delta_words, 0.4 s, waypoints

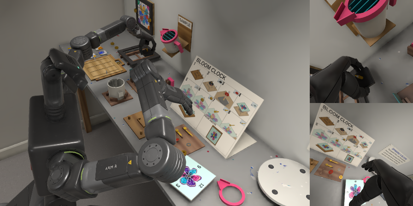R 60 695 811, 0 100 -1, 95 0 30, 96, tips 15 -12 123, 21 106 124, 4 106 125, -13 107 122, -28 104 102. L -48 838 1527, 0 100 -1, -89 0 -46, 52, tips 15 -14 125, 23 -80 125, 6 -80 125, -11 -42 56, -22 -42 51. Base. Camera 979, 0 63 78, 100 0 0

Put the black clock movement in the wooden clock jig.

R left 1 up 1 near 8 tipaway 0 L left 1 up 6 near 6 tipaway 0 close 15t500488499i500506499m500506499r500500500l500500500 B488417573
